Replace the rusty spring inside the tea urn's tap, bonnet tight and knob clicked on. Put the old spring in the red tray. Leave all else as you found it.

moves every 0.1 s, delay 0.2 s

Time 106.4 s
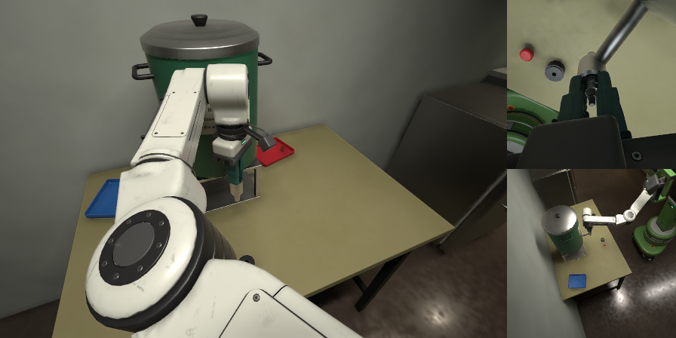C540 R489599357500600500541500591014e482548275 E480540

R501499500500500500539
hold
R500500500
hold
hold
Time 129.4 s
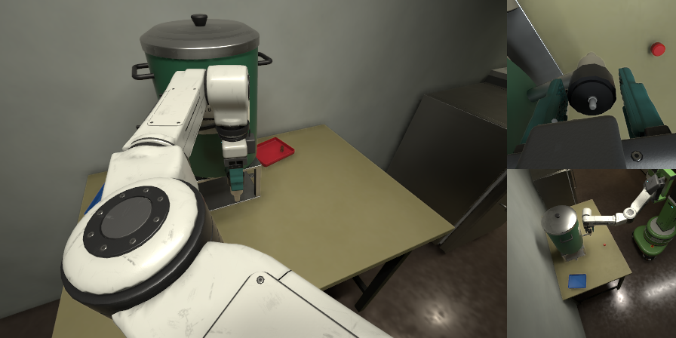C540 R489599358500600500527500404053e481542275 E480540

R500499500500448500500e500501499
R500499500500448500500
R500499500500448500500
R501500500500448499500e501504501
R500500499500448500500
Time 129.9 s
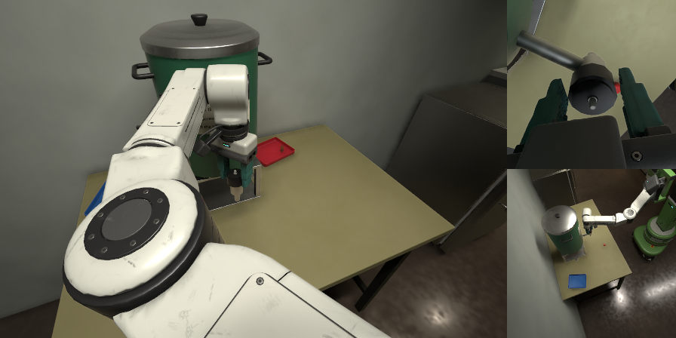C540 R489599358500600500595500467053e481544275 E480540

R500500499500448500500e500501501
R500500500500448500500
R500499500500448500500
R501499500500448500500e501503501
R501500500500448500500
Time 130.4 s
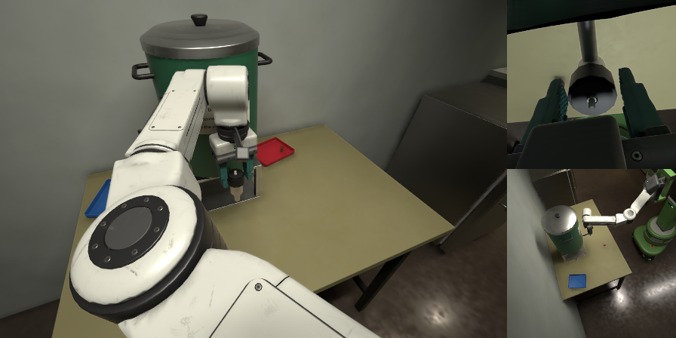C540 R489599358500600500580500560053e482545275 E480540

R500500500500448500500e501502501
R500500500500448500500
R500499500500448500500
R500500500500448500500e500503498
R500500499500448500500
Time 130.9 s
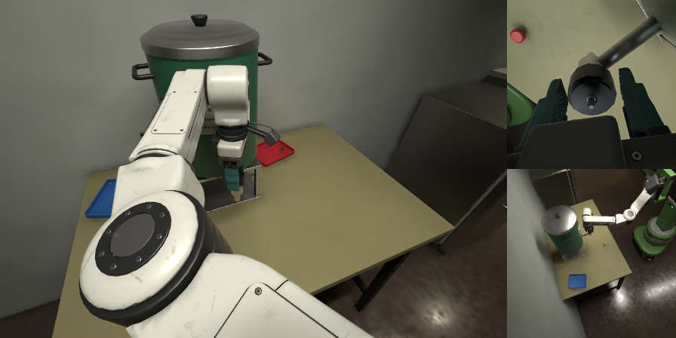C540 R489600358500600500494500600053e482548276 E480540

R500499499500447500500
R500499500500449500500e501503500
R500500500500459500500
R500500500500471500500
R500500500500485500500
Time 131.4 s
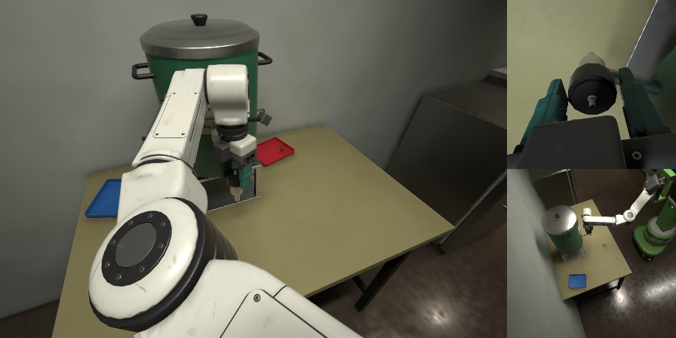C540 R489599358500600500415500553053e483549276 E480540

R500499500500495500500
hold
hold
R501500500500501500478
R501500500500502500500
R500499499500503500500
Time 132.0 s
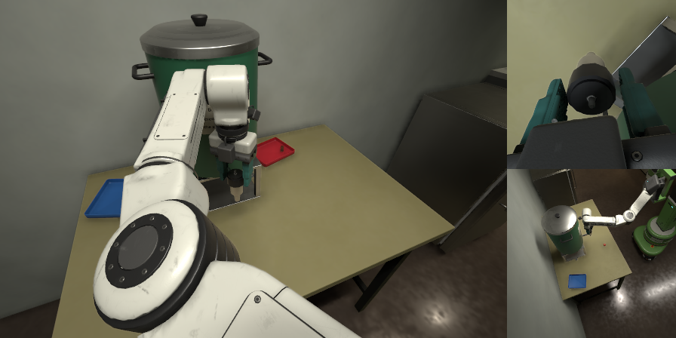C540 R489599358500600500406500535053e483550276 E480540

R500499499501505500500
R500500500501508500500
R500500500500512500500
R500500500500520500500e499495500
R500500500500530500500
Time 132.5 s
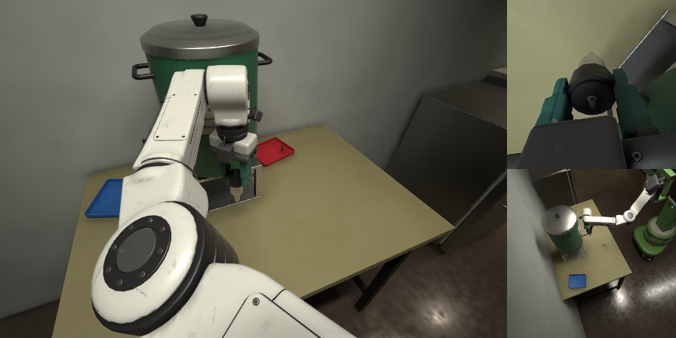C540 R489599358500600500411500545042e483550276 E480540

R500500500500541501500
R500500500500550500500
R500500500500554500500e499495500
R500500500500555500500
R500500500500555500500
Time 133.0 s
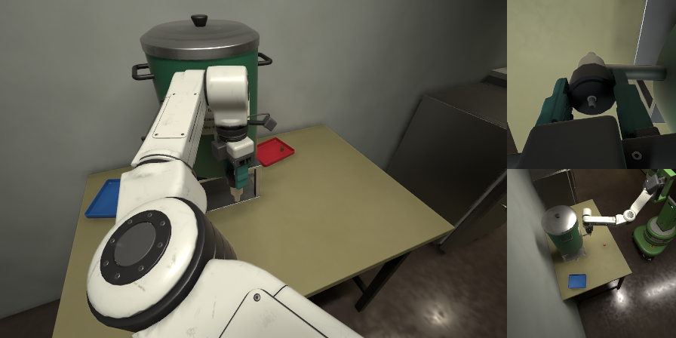C540 R489600358500600500462500593042e482548276 E480540

R500500500501555500500e498495499
R500500500501555500500
R500500500500555500500
R500500500501555500500
R500500500501552500500e498496498
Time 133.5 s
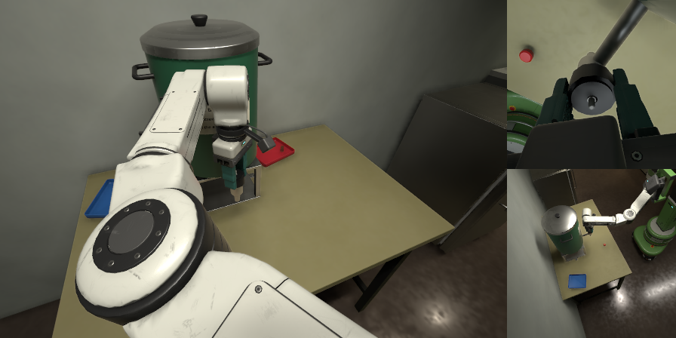C540 R489600358500600500560500580042e482546276 E480540

R500500500500539500500
R500500500500526500500
R500500500500520500500
R500500500500518500500
R500500500501518500500
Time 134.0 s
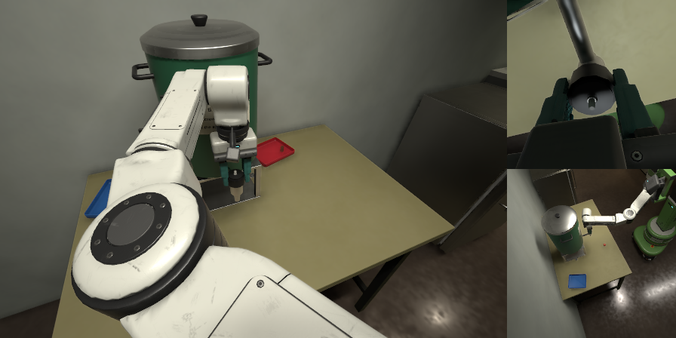C540 R489600358500600500598500518042e482544276 E480540

R500500500500521500500
R500500500500533500500e499495499
R500500500500547500500
R500500500500553500500
R500500500500552499500
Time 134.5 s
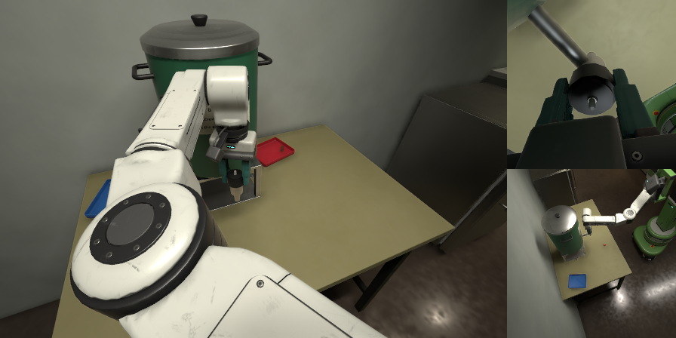C540 R489600358500600500595500469042e481543276 E480540

R500500500500545500500e500498501
R500500500500536500500
R500500500500529499500
R500500500500525500500
R500500500500524500500
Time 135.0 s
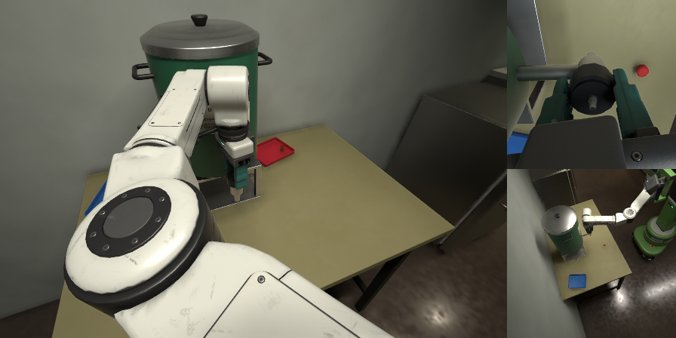C540 R489600358500600500541500409042e481543276 E480540

R500500500500523499500e500497501
R500500500500523500500
R500500500500522500500
R500500500500515500500
R500500500500508500500
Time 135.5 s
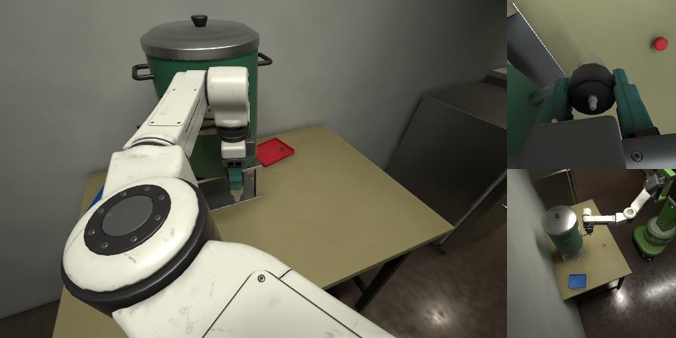C540 R489600358500600500497500400042e481542275 E480540

R500500500500504500500
hold
hold
R500500500500499500511
R500500500500498500500
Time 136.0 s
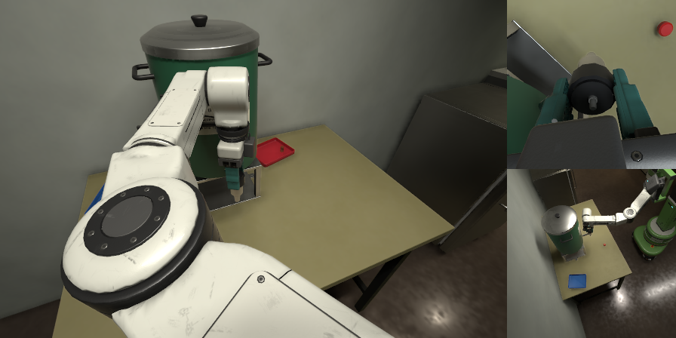C540 R489600358500600500485500401042e481542275 E480540

R501500500500497500500
R501500500500495500500
R500500500500492500500
R500499499500488500500
R500499499500480500500
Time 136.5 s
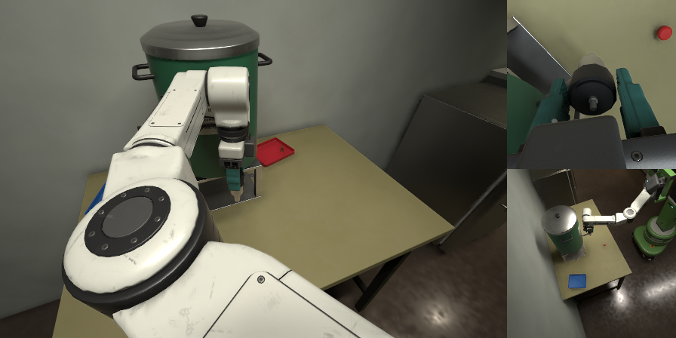C540 R489600358499600500494500400053e481543275 E480540

R500500500500471500500e500499500
R500500500500460499500
R500499500500452499500
R500499500500449500500e500500500
R501500500500448500500
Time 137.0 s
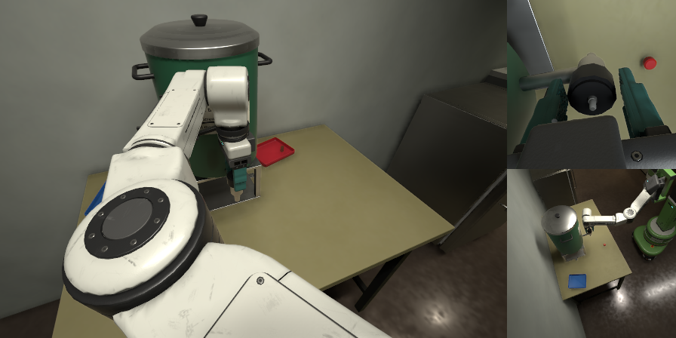C540 R489600358500600500553500415053e481543275 E480540

R501500500500448500500
R500500499499448500500e501502501
R500499499499448500500
R500499500500448500500
R501500500500448500500e500502499
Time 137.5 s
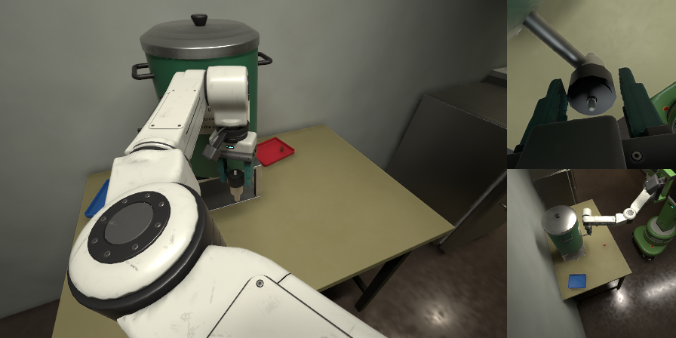C540 R489600357500600500600500497053e481544276 E480540

R501499500500448500500
R500499500500448500500
R500500500500448500500e500502499
R500500500500448500500
R500500500500448500500
